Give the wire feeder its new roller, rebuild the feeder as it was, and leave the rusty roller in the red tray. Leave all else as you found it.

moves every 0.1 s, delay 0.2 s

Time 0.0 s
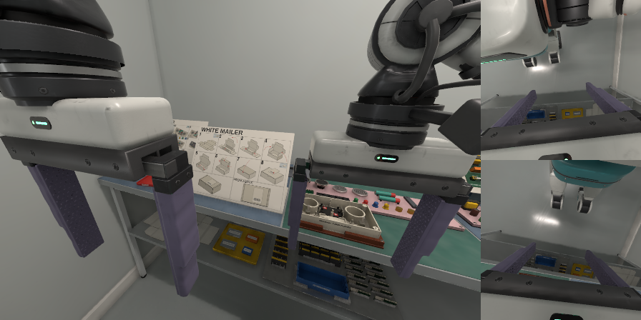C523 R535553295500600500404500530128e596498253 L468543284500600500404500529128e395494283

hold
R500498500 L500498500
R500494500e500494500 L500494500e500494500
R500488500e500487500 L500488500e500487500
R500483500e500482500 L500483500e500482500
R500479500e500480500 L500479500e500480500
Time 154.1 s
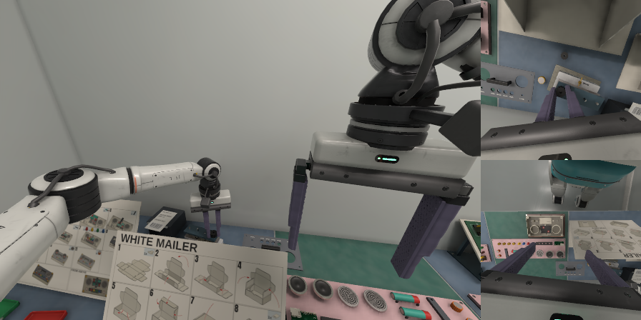C523 R535553295500600500404500530128e596498253 L473620367500600500401500484024e418542317

L500500500500506500500
L500500500500510500500
L500500500500513500500
L500500500500511500500
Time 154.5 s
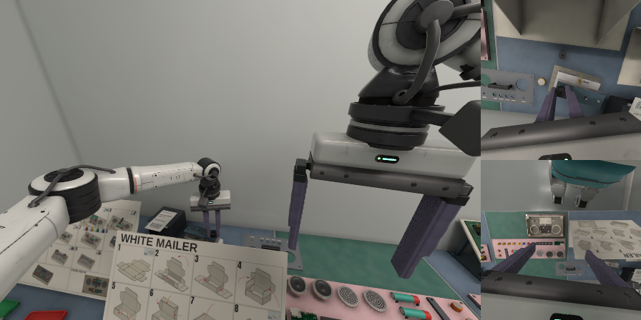C523 R535553295500600500404500530128e596498253 L473620367500600500400500492023e418542317

L500500500500508500500
L500500500500507500500
L500500500500506500500
L500500500500498500500
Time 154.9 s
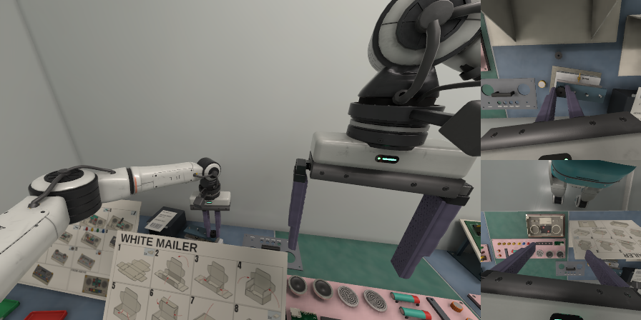C523 R535553295500600500404500530128e596498253 L473620367500600500400500505023e418542317

hold
L500500500500498500500
hold
hold
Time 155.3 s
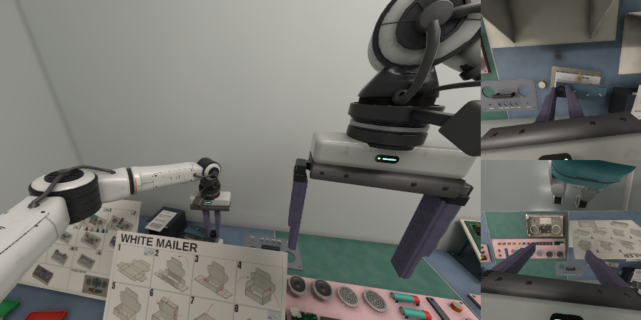C523 R535553295500600500404500530128e596498253 L473620367500600500400500506023e418542317

L500500500500499500511
hold
hold
hold
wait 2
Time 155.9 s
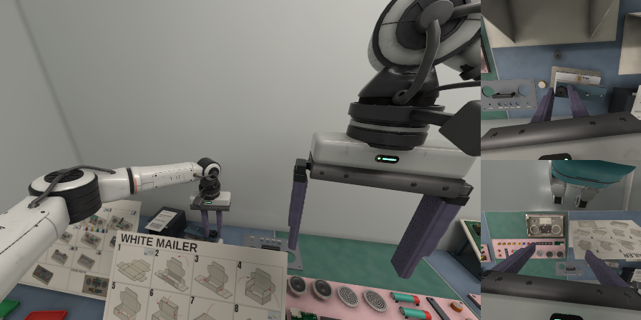C523 R535553295500600500404500530128e596498253 L473620367500600500400500505034e418542317

hold
L500490500
L500481499500497500506
L500480496500485500500
L499485492500472500500
L498491487500466500500
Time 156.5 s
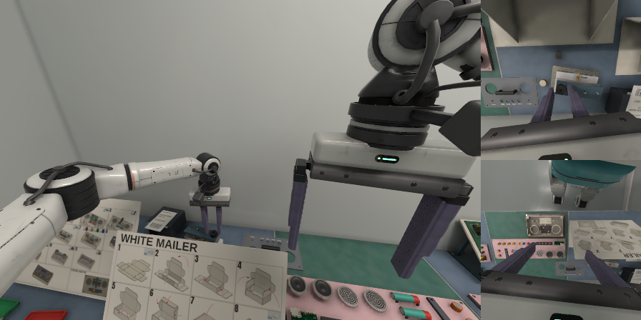C523 R535553295500600500404500530128e596498253 L473614367500600500400500495034e417539316

L498495482500464500500
L498498481499464500500
L498500481499464500500
L498502481500464500500e488497495
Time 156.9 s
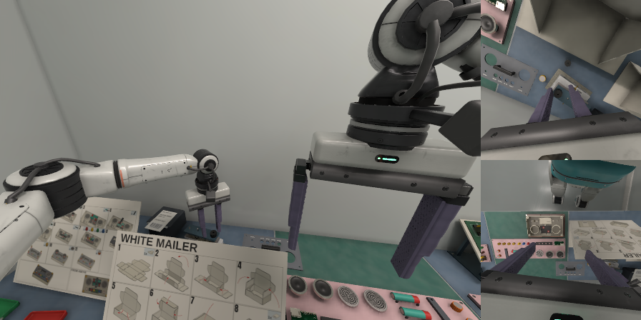C523 R535553295500600500404500530128e596498253 L472611360500600500417500445040e412538315

L498504481500464500500e489495495
L498507482499464500500
L499510484499464500500
L499514487500464500500
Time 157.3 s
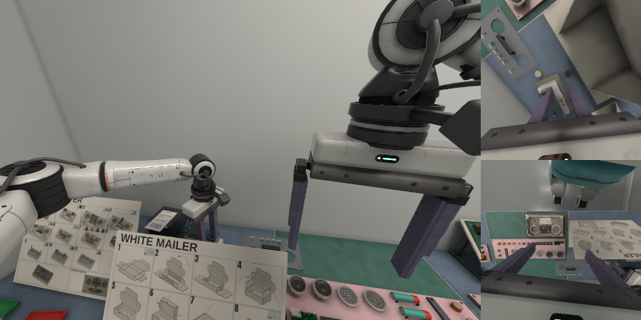C523 R535553295500600500404500530128e596498253 L471613352500600500458500409040e408536313

L499516489500464500500
L499517492500465499500
L499518494500465500500
L499518495500464500500
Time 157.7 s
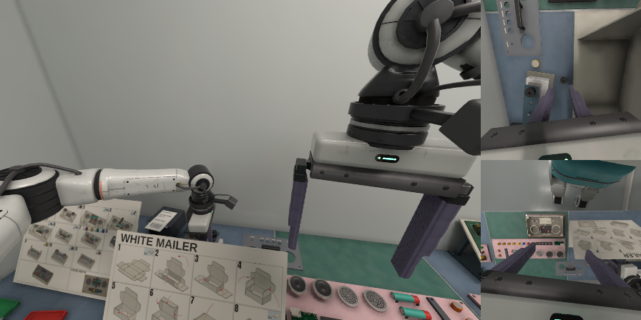C523 R535553295500600500404500530128e596498253 L471619347500600500511500401040e405539312

L500518496500464500500
L500519498500464500500e500505500
L500519499500465500500e502504501
L500517499500467500500
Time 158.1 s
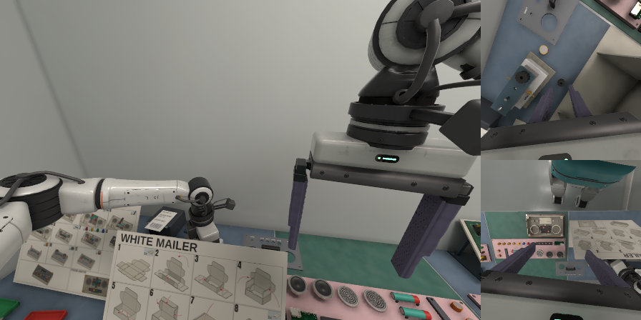C523 R535553295500600500404500530128e596498253 L471628345500600500561500421040e406542312

L500514499500472500500
L500508500500483500500
L500503500
L500501500
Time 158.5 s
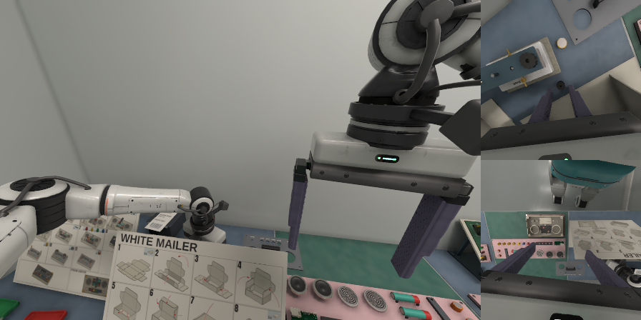C523 R535553295500600500404500530128e596498253 L471634344500600500587500451040e407545312

hold
L500500500
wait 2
Le501493501
Le503484501
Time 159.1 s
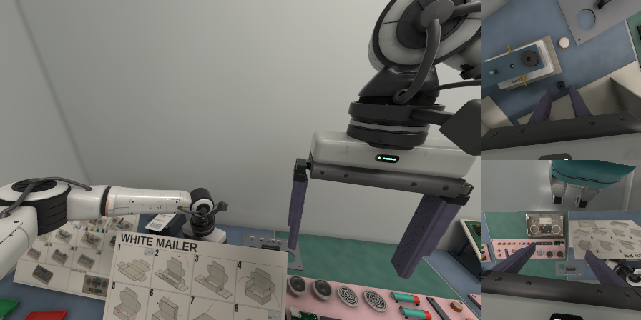C523 R535553295500600500404500530128e596498253 L471634345500600500588500452040e407545312

Le506481502
Le510476503
Le510476502
Le510477501
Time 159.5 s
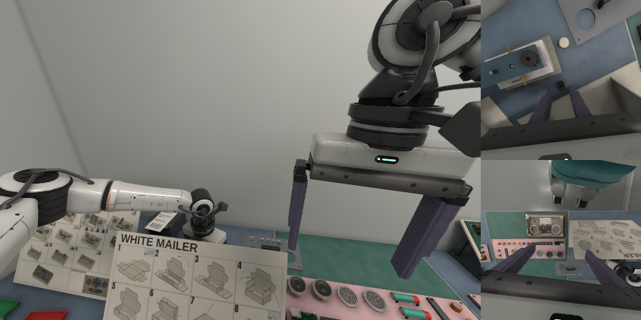C523 R535553295500600500404500530128e596498253 L471634345499600500588500452040e409537313

Le512478501
Le512479500
hold
hold
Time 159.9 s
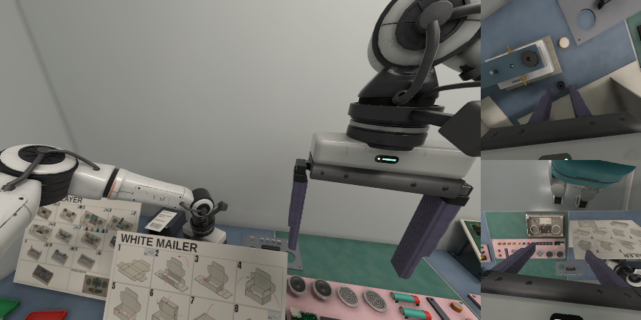C523 R535553295500600500404500530128e596498253 L471634345500600500588500452040e414527314

hold
L500507500
L500514501e497514502
L500519501501500499500e494521502
